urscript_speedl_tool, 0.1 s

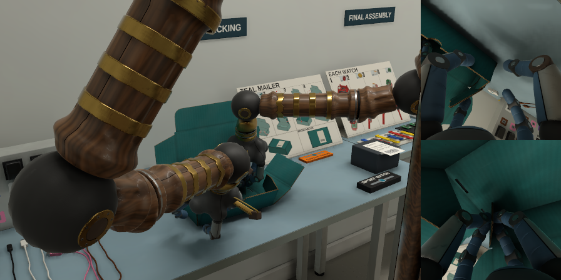R 89 545 1137, 1 94 33, -70 -23 68, 1, tips 0 -9 177, 11 3 178, 1 12 178, -10 0 176. L -38 520 916, -23 73 64, 22 68 -70, 108, tips 0 45 179, 57 2 180, -2 -82 178, -49 0 179. Base. Camera 590, -1 34 94, 100 4 0

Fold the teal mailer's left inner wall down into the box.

speedl(in_tool([0.000, 0.000, 0.000, 0.00, 0.00, 0.00]), a=5) # right
rq_move(255) # right
set_thumb([0.000, 0.000, 0.000]) # right
set_index([0.000, 0.000, 0.000]) # right
set_middle([0.000, 0.000, 0.000]) # right
set_ring([0.000, 0.000, 0.000]) # right
speedl(in_tool([0.023, -0.004, 0.016, 0.03, 0.36, 0.27]), a=5) # left
rq_move(118) # left
set_thumb([0.000, 0.000, 0.000]) # left
set_index([0.000, 0.000, 0.000]) # left
set_middle([0.000, 0.000, 0.000]) # left
set_ring([0.000, 0.000, 0.000]) # left
set_base([0.000, 0.000, 0.00])
